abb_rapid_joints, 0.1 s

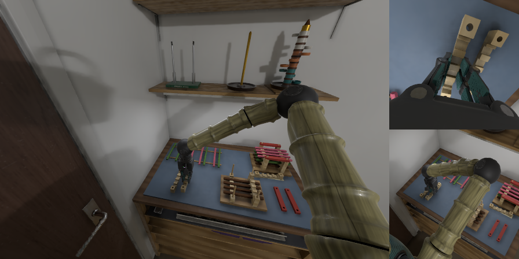R joints 114 23 50 110 -77 -56 94, 664 -20 51, 0 -1 -100, 32 95 0, 22. Torso joints 670. Base. Camera 140 -9 693, 86 -9 -51, -11 -99 0
MoveAbsJ [114.3,22.7,49.9,110.3,-76.8,-55.6,94.4], vmax, fine, tool0;
g_MoveTo 21.5;
Set_torso [670.4];
Set_base [0.0,0.0,0.0];

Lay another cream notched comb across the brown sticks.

MoveAbsJ [117.5,27.5,49.9,113.9,-75.9,-57.6,92.5], vmax, fine, tool0;
g_MoveTo 17.7;
